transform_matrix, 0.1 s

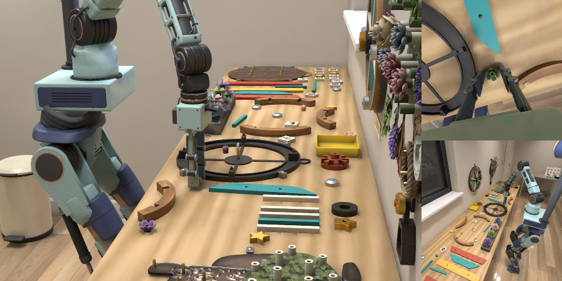R 378 -341 828, 0 1 -100, -11 -99 -1, 44. Base. Camera 647 -1826 1368, -15 95 -29, 99 15 -3
matrix: 0.993 -0.114 -0.003 0.378 -0.114 -0.993 0.006 -0.341 -0.004 -0.006 -1.000 0.828; gripper: 0.044
base: 0.000 0.000 0.000

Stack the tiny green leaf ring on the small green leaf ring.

matrix: 0.993 -0.114 -0.003 0.378 -0.114 -0.993 0.006 -0.341 -0.004 -0.006 -1.000 0.829; gripper: 0.032
